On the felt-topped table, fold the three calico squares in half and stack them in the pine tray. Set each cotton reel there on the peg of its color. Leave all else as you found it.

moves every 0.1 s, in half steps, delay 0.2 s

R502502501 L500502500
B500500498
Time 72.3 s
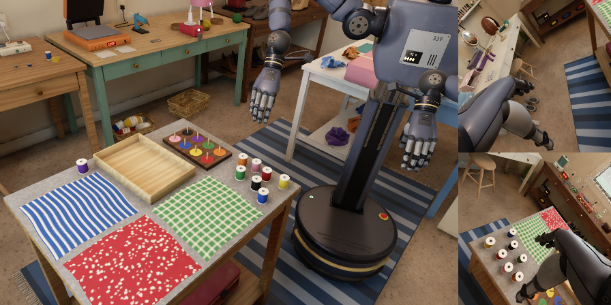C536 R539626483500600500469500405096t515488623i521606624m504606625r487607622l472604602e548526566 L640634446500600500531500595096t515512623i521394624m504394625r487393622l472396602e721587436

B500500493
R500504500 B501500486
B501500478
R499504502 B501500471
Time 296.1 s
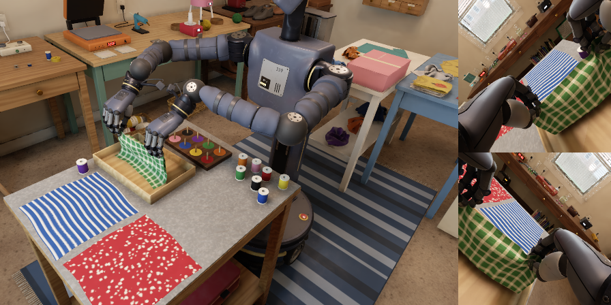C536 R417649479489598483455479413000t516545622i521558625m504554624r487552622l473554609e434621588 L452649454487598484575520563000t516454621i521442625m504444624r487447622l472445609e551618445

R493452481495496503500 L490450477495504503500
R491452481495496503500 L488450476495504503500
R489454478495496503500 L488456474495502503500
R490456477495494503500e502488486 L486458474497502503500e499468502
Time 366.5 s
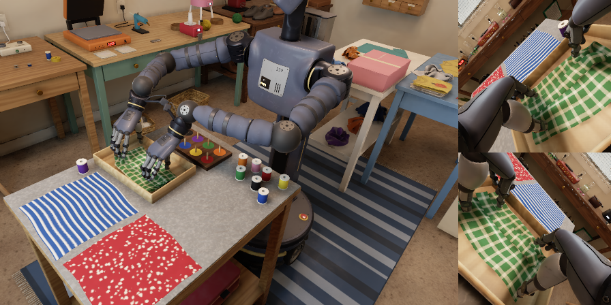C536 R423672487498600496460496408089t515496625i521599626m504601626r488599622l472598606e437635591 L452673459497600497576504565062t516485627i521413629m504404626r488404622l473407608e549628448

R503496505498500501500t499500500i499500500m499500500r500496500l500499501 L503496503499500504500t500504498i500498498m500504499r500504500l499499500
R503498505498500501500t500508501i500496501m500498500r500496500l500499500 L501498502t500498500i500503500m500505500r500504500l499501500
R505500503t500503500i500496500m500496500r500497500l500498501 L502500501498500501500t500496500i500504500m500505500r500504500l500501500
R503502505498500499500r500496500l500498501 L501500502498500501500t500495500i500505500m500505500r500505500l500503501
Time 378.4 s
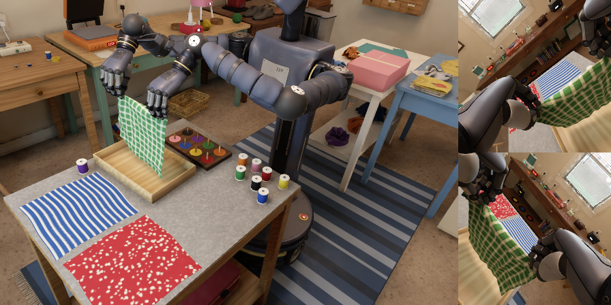C536 R420620486496599486470486406000t517547620i522559625m504555623r488554622l473556609e433615586 L455620459489599489568515571000t517455621i521441625m504443624r488447622l472445609e547600448

hold
hold
hold
hold
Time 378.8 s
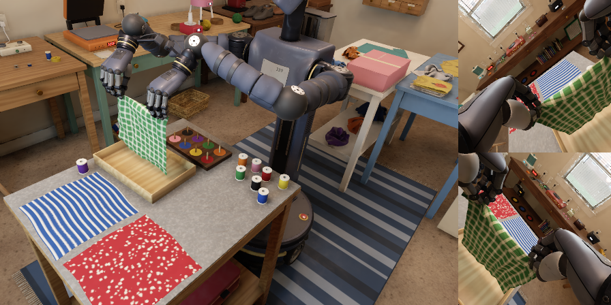C536 R420620486496599486470486406000t517547620i522559625m504555623r488554622l473556609e433615586 L455620459489599489568515571000t517455621i521441625m504443624r488447622l472445609e547600448

hold
hold
hold
hold
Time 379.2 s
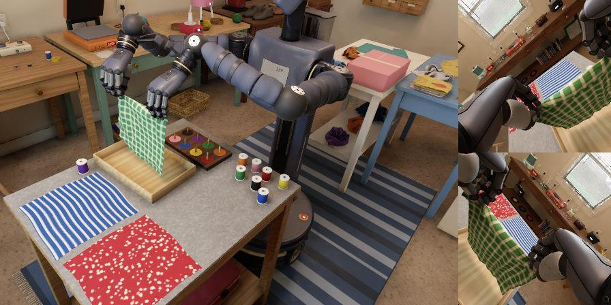C536 R420620486496599486470486406000t517547620i522559625m504555623r488554622l473556609e433615586 L455620459489599489568515571000t517455621i521441625m504443624r488447622l472445609e547600448

hold
hold
hold
hold
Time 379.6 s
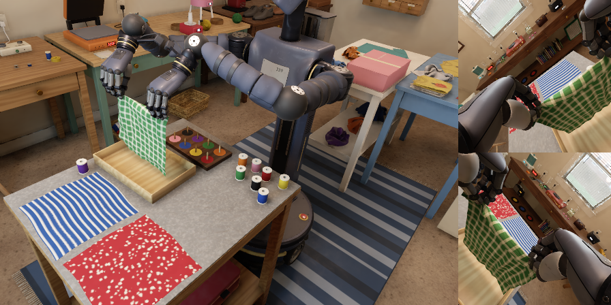C536 R420620486496599486470486406000t517547620i522559625m504555623r488554622l473556609e433615586 L455620459489599489568515571000t517455621i521441625m504443624r488447622l472445609e547600448

hold
hold
hold
hold
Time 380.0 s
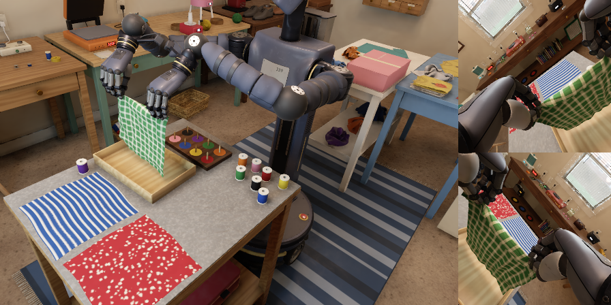C536 R420620486496599486470486406000t517547620i522559625m504555623r488554622l473556609e433615586 L455620459489599489568515571000t517455621i521441625m504443624r488447622l472445609e547600448

hold
hold
hold
hold
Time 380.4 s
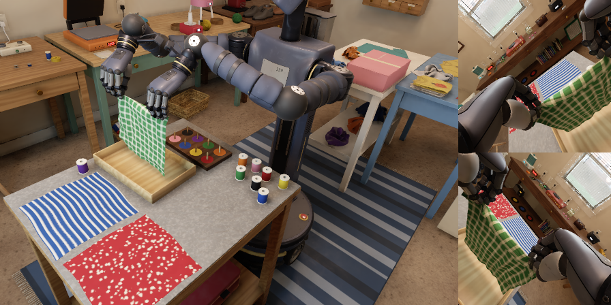C536 R420620486496599486470486406000t517547620i522559625m504555623r488554622l473556609e433615586 L455620459489599489568515571000t517455621i521441625m504443624r488447622l472445609e547600448

R507500498 L507500498
R512496495 L512496493
R519492491 L518492488
R526490488500502500500 L523488485
R531488486 L529488483500502500500
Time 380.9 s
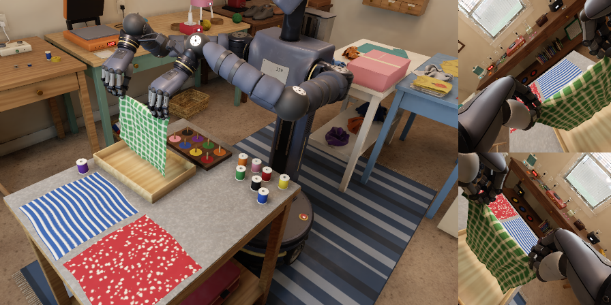C536 R422619485496599486470486406000t517547620i522559625m504555623r488554622l473556609e433614585 L456619458489599489568515571000t517455621i521441625m504443624r488447622l472445609e548600447

R536488483502502501500 L534488480
R543490479502502501500e501482473 L542492476
R548494476500502500500e503482472 L547496473501502498500
R553498473500502500500e505488468 L552498470
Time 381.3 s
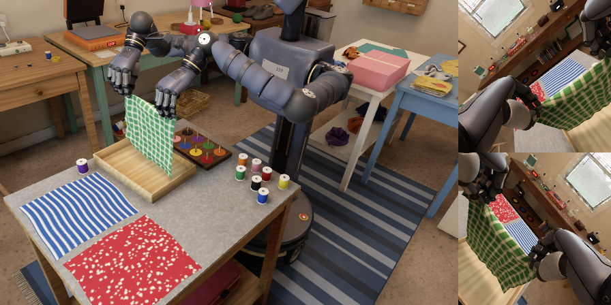C536 R429616481495599487469486406000t517547620i522559625m504555623r488554622l473556609e434613581 L463616454489599489569516571000t517455621i521441625m504443624r488447622l472445609e553600443

R553500471500502500500e506488462 L552498469500502500500
R556500470500502500500e507484465 L554500467
R556500470e509486461 L554502467500502500500e555498480
R556500470500502500500e512486456 L554502467
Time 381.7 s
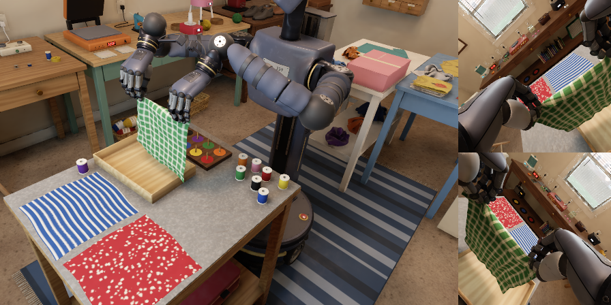C536 R441615474495599487467486407000t517547620i522559625m504555623r488554622l473556609e435610573 L475615447489599489570516570000t517455621i521441625m504443624r488447622l472445609e567601436

R558498470 L556498470500502500500
R557502472 L556500470501502498500
R557502472500502500500 L556500470
R557502474 L557502472
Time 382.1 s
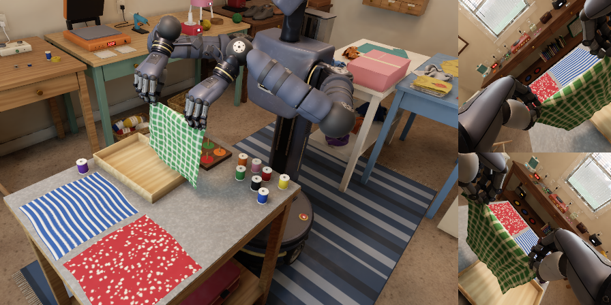C536 R452615469495599487466486407000t517547620i522559625m504555623r488554622l473556609e437609566 L485615441488599489571516569000t517455621i521441625m504443624r488447622l472445609e576602433

R559502474 L557502474500502500500
R560502477 L558502476e562500494
R562504479500502500500 L558504476e563498496
R562508479 L560508477500502500500
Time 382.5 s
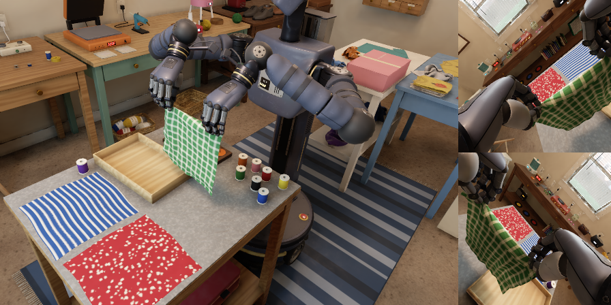C536 R464615463495599487466486407000t517547620i522559625m504555623r488554622l473556609e440607557 L498615435489599490572515568000t517455621i521441625m504443624r488447622l472445609e589605431

R563512480 L562512477
R562516479500502500500 L560516477
R559518481 L558518478501502498500
R552518483 L552518483
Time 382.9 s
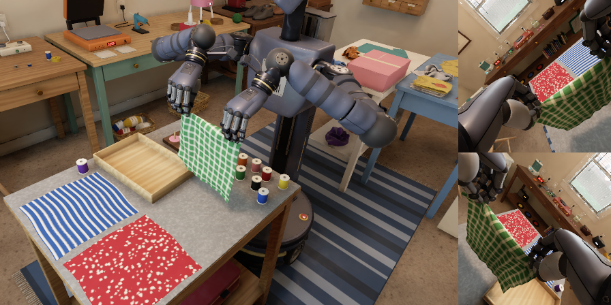C536 R478617458495599487464486408000t517547620i522559625m504555623r488554622l473556609e444605549 L511616430488599490572516567000t517455621i521441625m504443624r488447622l472445609e603606430

R545522485 L545520485
R536526489 L536524489
R529528491 L527528491
R522530494 L522532494500500500500
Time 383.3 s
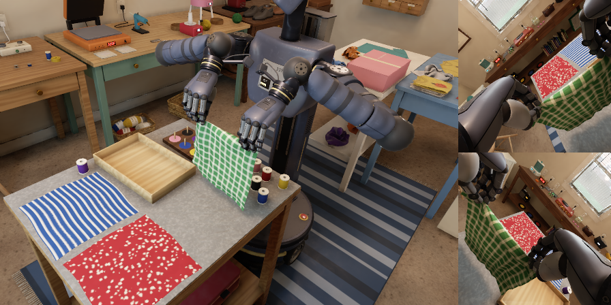C536 R489620454494599487464486408000t517547620i522559625m504555623r488554622l473556609e449606541 L521620426489599490573515567000t517455621i521441625m504443624r488447622l472445609e616609432

R516530494 L518530495
R512524495 L514524495
R509518498 L509518498
R506512500 L504512499
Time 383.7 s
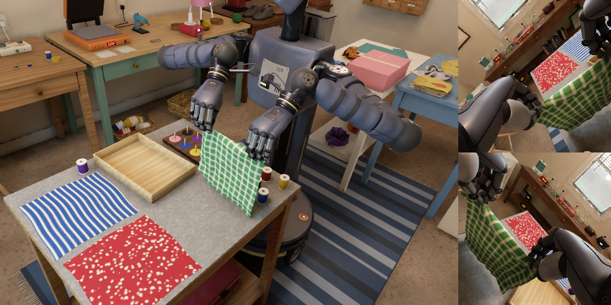C536 R493626453495599487464486408000t517547620i522559625m504555623r488554622l473556609e451609538 L526626424489599490573515567000t517455621i521441625m504443624r488447622l472445609e624612434

R502506501
hold
hold
hold
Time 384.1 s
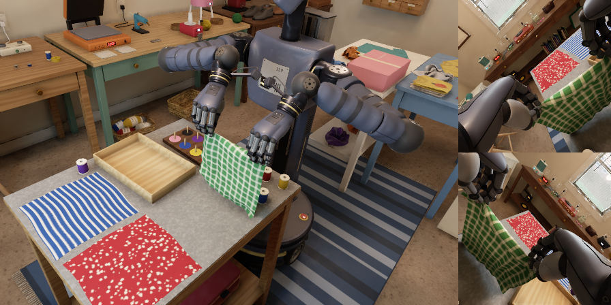C536 R494628452495599487464486408000t517547620i522559625m504555623r488554622l473556609e452610537 L527628424489599490573515567000t517455621i521441625m504443624r488447622l472445609e626612435

hold
hold
hold
hold
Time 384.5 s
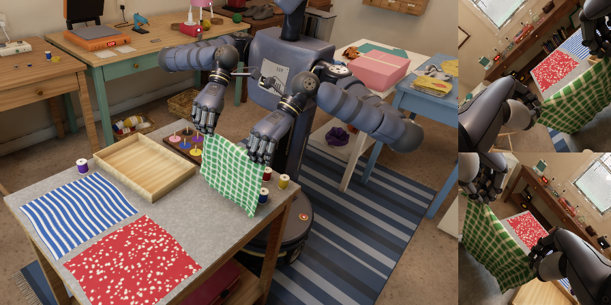C536 R494628452495599487464486408000t517547620i522559625m504555623r488554622l473556609e452610537 L527628424489599490573515567000t517455621i521441625m504443624r488447622l472445609e626612435

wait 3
R497506497 L497506497
R493510494 L493510494499500502500
R488514491 L489516489
R485518488500502500500 L488520484
R482522483 L482524481
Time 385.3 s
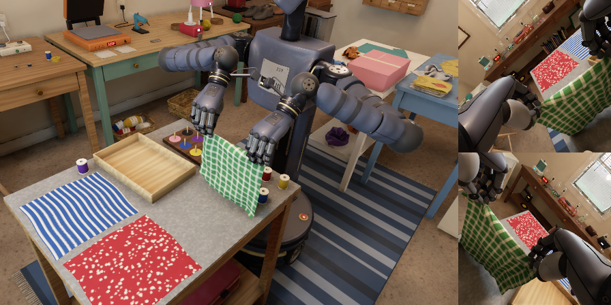C536 R493629452495599487464486408000t517547620i522559625m504555623r488554622l473556609e452610537 L526628423488599490573515567000t517455621i521441625m504443624r488447622l472445609e626613435

R480526480e500502500 L479526480
R476530475e499504502 L476530475e485502494
R472532472e500506500 L472534472
R471534469 L472534467
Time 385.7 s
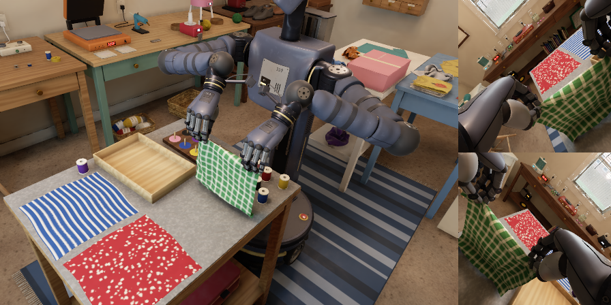C536 R490633448495599487463486408000t517547620i522559625m504555623r488554622l473556609e452612538 L522633419488599490573516567000t517455621i521441625m504443624r488447622l472445609e623615434

R470536467 L472536467
R470536467 L472534467
R471538469 L472536467
R471538469 L472538467
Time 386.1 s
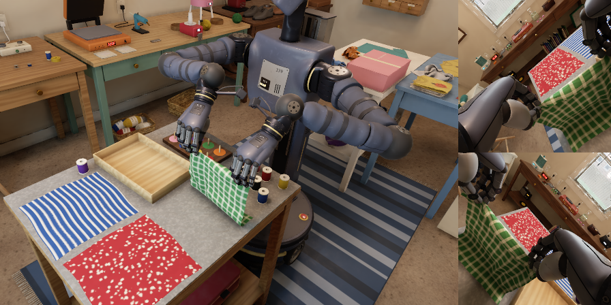C536 R483640442495599488463487408000t517547620i522559625m504555623r488554622l473556609e452615537 L516640413488599490573515567000t517455621i521441625m504443624r488447622l472445609e618617433

R471538469 L471538469e476506496
R473540470 L473540470
R475540470 L473540470
R473542470 L475540470
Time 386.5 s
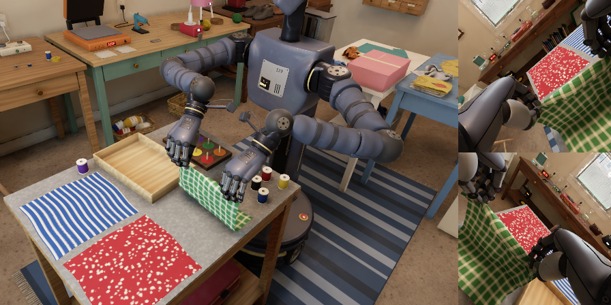C536 R476648434495599488463487408000t517547620i522559625m504555623r488554622l473556609e454620535 L509648405488599490573515567000t517455621i521441625m504443624r488447622l472445609e612621432

R473540470 L474542472
R474540472 L474542472
R474542472 L475542470
R474542472 L474542472
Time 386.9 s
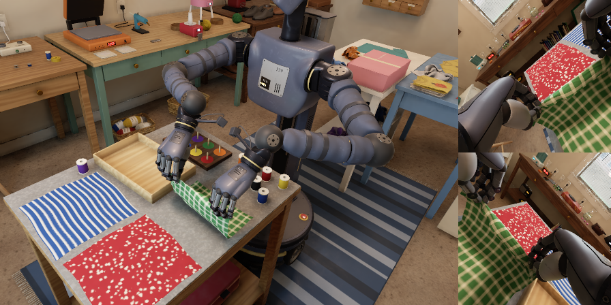C536 R471656428495599488463487408000t517547620i522559625m504555623r488554622l473556609e457623533 L504656399488599490573515567000t517455621i521441625m504443624r488447622l472445609e607623431

R476544473 L474542472
R476544473 L476542473
R478540473 L478542475
R481538478 L481538478
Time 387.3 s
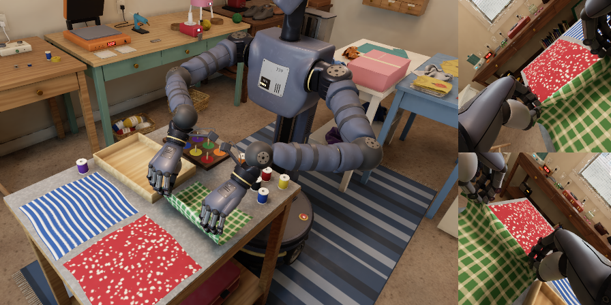C536 R466665423495599488463487408000t517547620i522559625m504555623r488554622l473556609e461627530 L499664393488599490573515567000t517455621i521441625m504443624r488447622l472445609e601627431

R484536483e516500488 L484534481
R487530486e513496489 L487530486
R491524489e511494491 L491526489
R494520492e508492494 L493522494
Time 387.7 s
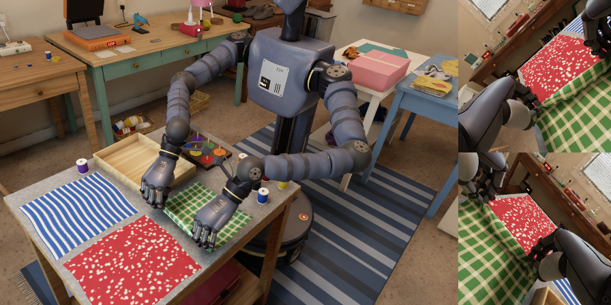C536 R462673418495599488463487408000t517547620i522559625m504555623r488554622l473556609e465629527 L494672388488599490573515567000t517455621i521441625m504443624r488447622l472445609e595631432

R495516495e505492495 L495516495
Re501492498
R500504500 L498504499
hold
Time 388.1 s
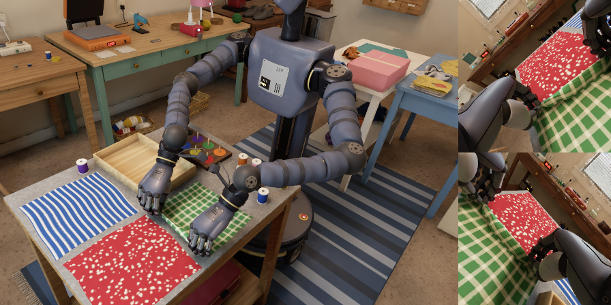C536 R460677416494599487463486408000t517547620i522559625m504555623r488554622l473556609e468628525 L493677386488599490573516567000t517455621i521441625m504443624r488447622l472445609e593632433

hold
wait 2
R501502504t500507497i499490497m500498500 L503502503t500490496i500511496
R504502509t499497501i499496499m500503501r500505500l500505500 L507502506t499500500i500505498m500499499r499495500l500495500
R503502511t498486504i499503501m500508502r500509500l500507500 L508500508t498512503i500497500m500494501r500492500l500492500
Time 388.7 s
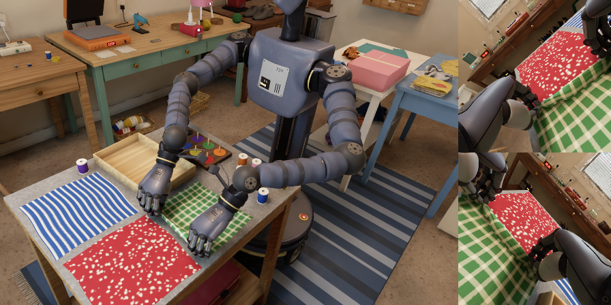C536 R460677416495599487463486408000t517547620i522559625m504555623r488554622l473556609e467628525 L492677386488599490573516567000t517455621i521441625m504443624r488447622l472445609e593633433

R504498509t498485504l500507500 L508496508t498514503i500496500r500491500
R504492507t499482503i500509501m500509501r500509500l500508500 L509492506t498517503i500490501m500491501r500491500l500491500e511486497
R504484507t500493501i500504500m500503500r500503500l500504500 L507486506t500507501i500495500m500496500r500495500l501495500e511484497
R502476509t500492500i500507500m500507500r500507500l500508500 L505476505t500508500i500493500m500493500r500492500l501491500e509482496
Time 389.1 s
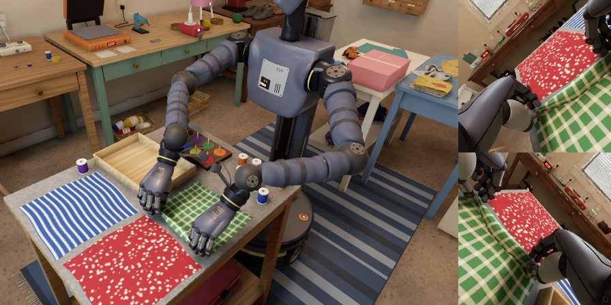C536 R460677418494599487463486408009t515536623i521561625m504561625r488561622l473562609e465628527 L494677388488599490573516567010t515464623i521440625m504439625r488440622l472438609e595632433

R502472509t500498500i500502500m500502500r500502500l500503500 L505470505t500503500i500498500m500498500r500496500l500496500
R508472510502500499500t500493500i500507500m500507500r500507500l500508500 L509472511502500499500t500507500i500493500m500493500r500493500l500493500
R512474516t500497500i500502500m500503500r500503500l500503500 L515476521t500503500i500497500m500497500r500497500l500497500
R516478519504500499500t500492500i500507500m500508500r500508500l500507500 L516478525503500497500t500507500i500493500m500493500r500493500l500493500
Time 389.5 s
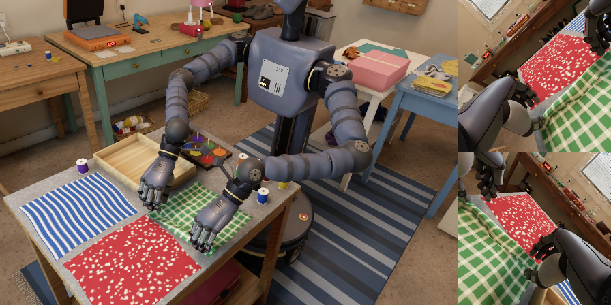C536 R461672419494599487463486408027t515526624i521568626m504568625r488568622l473570609e463626528 L495672389488599489573516567028t515475624i521432625m504432625r488431622l473429609e597630432

R517482521505500497500m500505500 L518480526503500495500
R517486521505500497500 L518486526505502495500
R515490521507500498500 L518492526505502495500
R517494521507500498500 L518496526505500495500
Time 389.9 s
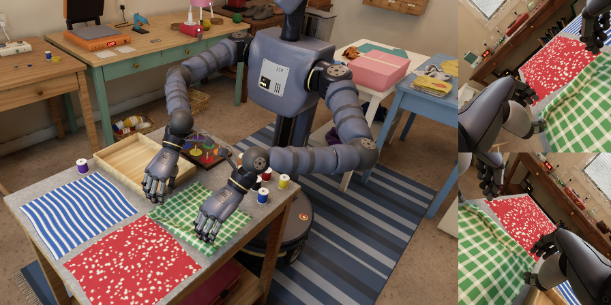C536 R464667423496599490463489408041t515519624i521574626m504575625r488576622l473577609e460624530 L499667394490599492573513567041t515481624i521425625m504425625r487424622l472422610e600627431

R519500522505500497500 L518500526505500495500
R517504523505504497500 L518504526505502495500
R517506523507508498500 L518506526504504493500
R519508522507508498500 L518508526504504493500
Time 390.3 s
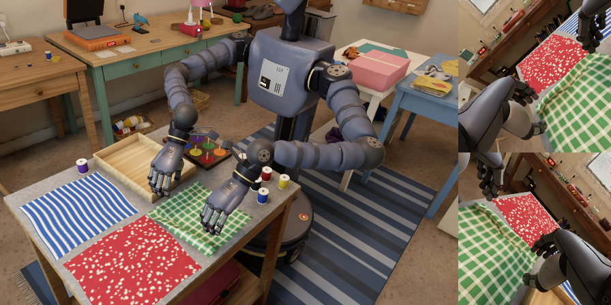C536 R469665428498600494462494408043t515517624i521576626m504576625r488577622l473578609e458623532 L503665400494600496574507567044t515482624i521424625m504424625r487423622l472421610e604626432

R518510519505508497500 L516510525505504495500
R512510516505508497500 L513510520505504495500
R509508513502506499500 L509508513
L504504507501502498500
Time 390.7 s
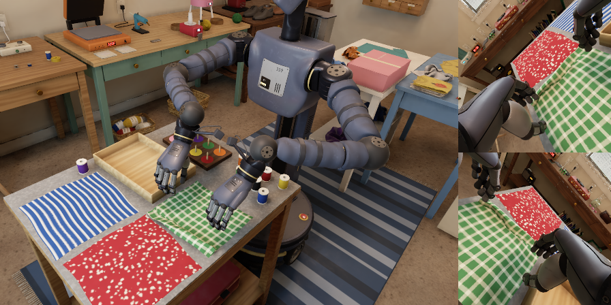C536 R472667433499600499456498410043t515517624i521576626m504576625r488577622l473578609e457624533 L507667405498600499576502565044t515482624i521424625m504424625r487423622l472421610e607626432

hold
hold
hold
R499504498 L497504497
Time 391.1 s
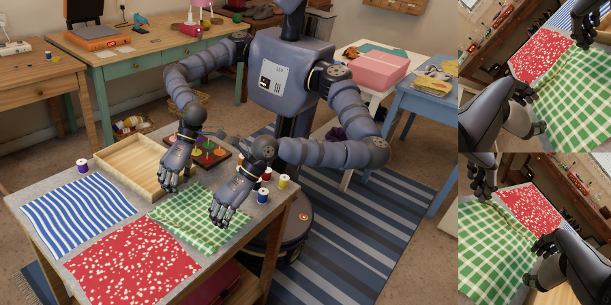C536 R473667434500600499455499411043t515517624i521576626m504576625r488577622l473578609e457624533 L508667407500600500577500564044t515482624i521424625m504424625r487423622l472421610e607626432

R495508495 L493508494
R492514492 L490514491
R491518489 L489520489e490494497
R491522487e506496491 L489522487e488498499
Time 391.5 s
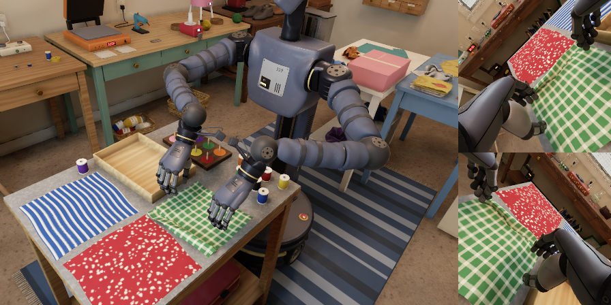C536 R472668433500600499455499411043t515517624i521576626m504576625r488577622l473578609e457624533 L507668406500600500577500564044t515482624i521424625m504424625r487423622l472421610e607626432

R491524489 L489522487499498502500e490502499
R492522492500500500500 L492524492e494504500
R493526494 L493524494e494506500
R497526495 L495526497
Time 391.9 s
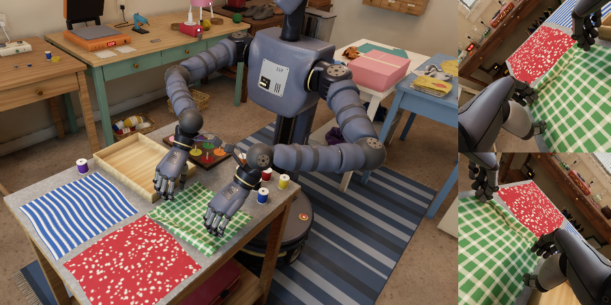C536 R470672431500600499455499411043t515517624i521576626m504576625r488577622l473578609e459625531 L505672403499600500576501564044t515482624i521424625m504424625r487423622l472421610e604627432

R499526498 L497526497
R499524498 L499526498
R498524499 L500526500
R500520500 L500520500
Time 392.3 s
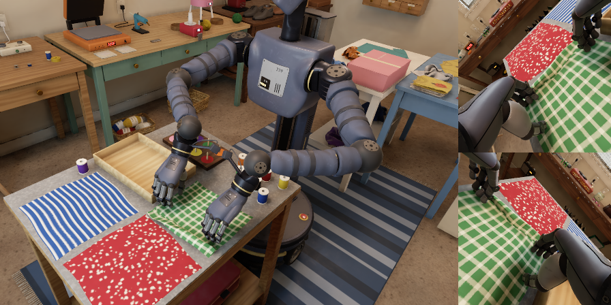C536 R469677430500600500455500411043t515517624i521576626m504576625r488577622l473578609e460628531 L504677402499600500576501564044t515482624i521424625m504424625r487423622l472421610e603629432

R500514500 L500514500
R500508500
hold
hold
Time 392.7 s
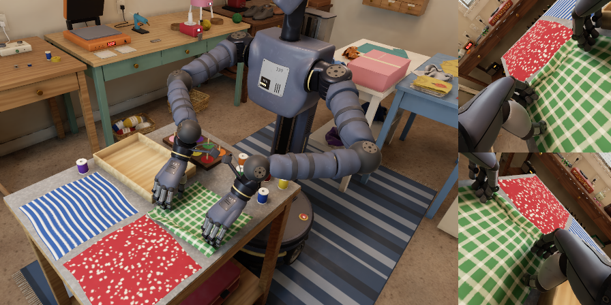C536 R469680430500600499455499411043t515517624i521576626m504576625r488577622l473578609e461629531 L504680402499600500576501565044t515483624i521424625m504424625r487423622l472421610e603631432

R500508500498500501500 L500510500498500501500
R501510502t501502500i500499500r500497500l500498500 Lt501499500r500503500l500503500
R501510502498500501500t501506500i500497500m500499500r500493500l500494500 L501512502498500501500t501492500i500503500m500502500r500506500l500506500
R499512502498500501500t501511498i500494499m500497499 L501512502t501487498i500506499m500503499
R499512502t502518497i500491499m500495499 L504512501499500502500t502481496i500509498m500505499
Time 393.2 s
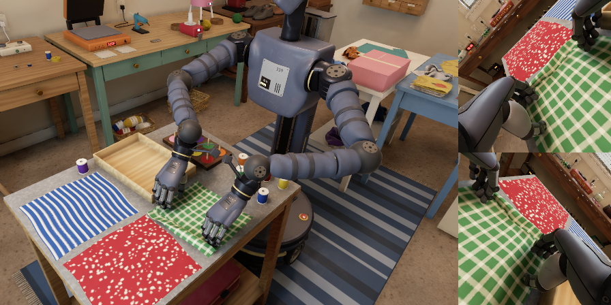C536 R470680430499600498455498411042t514519624i521575626m504576625r488575622l473577609e460630531 L504680402498600499576502564043t514482624i521424625m504424625r487425622l472423610e603631432

R499512502t501499500i500497500m500495500 L504512499t503481496i500509498m500505499r500503500l500502500
R499510502498500501500t501498501m500500501r500497500l500497500 L502510501t502484496i500508499m500506499r500503500l500503500
R499510504t501502500i500498500m500499500r500496500l500495500 L504508501498500501500t501488497i500507499m500506499r500504500l500504500
R500510506t500498501i500498500m500497500r500498500l500498500 L505508503t501492498i500506499m500507499r500504500l500504500
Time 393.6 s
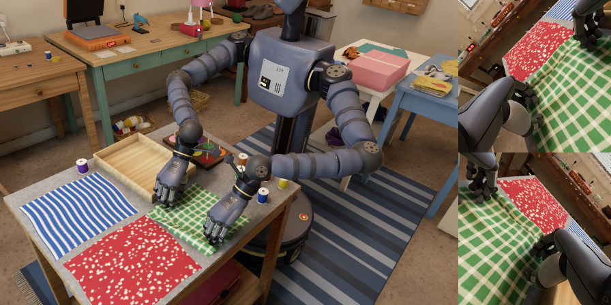C536 R470681431499600497455497411026t515528623i521568625m504571625r488570622l473572609e460630532 L505681403497600498577504564021t516466621i521433624m504428624r488430622l472427610e604631433

R502510507t500499501m500498500r500497500l500497500 L505508503t500495499i499506499m500505500r500504500l500504500
Rt500505499i500495499m500497499r500497500l500497500 L503508503t500496499i499505499m500504500r500504500l500504500
R501510504498502501500t500499502i500496500m500496500 L503506503500500500500i500505499m500504500r500504500l501504500
R503510505 L505508503499500502500t500496499i500505499m500504500r500503500l501504500
